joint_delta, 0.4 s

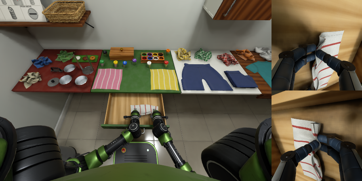R joints -25 -32 115 -51 -30 -122, 394 -152 726, 43 0 -90, -90 0 -43, 0, tips 0 -3 141, 12 10 144, -12 11 145. L joints -55 -17 106 -62 -57 -105, 394 4 728, 43 -1 -90, 90 0 43, 0, tips 0 6 141, 12 -10 145, -12 -9 144. Torso joints 573. Base. Head 0 57. Camera 100 0 1565, 54 0 -84, 0 -100 0

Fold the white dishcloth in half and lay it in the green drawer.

R503499503514499488500t500515491i500488495m500487494 L501499501506500496500t500486492i500516493m500513494
